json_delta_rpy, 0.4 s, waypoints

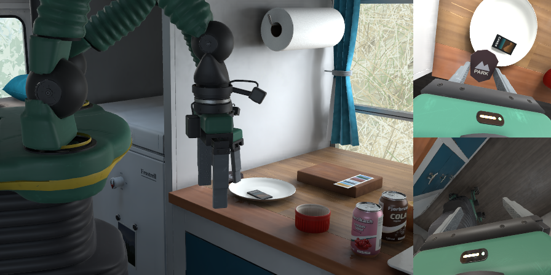R 325 -311 986, 0 0 -100, 0 -100 0, 110. L 496 227 830, 11 5 -99, 53 -85 2, 65. Base. Camera 117 -1198 1307, 21 95 -24, 98 -22 0

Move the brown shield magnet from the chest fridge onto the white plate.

{"right": {"position": {"x": 0.2, "y": 0.2, "z": 0.0}}, "left": {"position": {"x": 148.4, "y": 47.0, "z": 24.8}, "rotation": {"roll": -2.2, "pitch": 1.2, "yaw": 20.9}, "grip": 0.50}, "base": {"forward": 0.1, "left": -0.2, "turn_left": 0.0}}
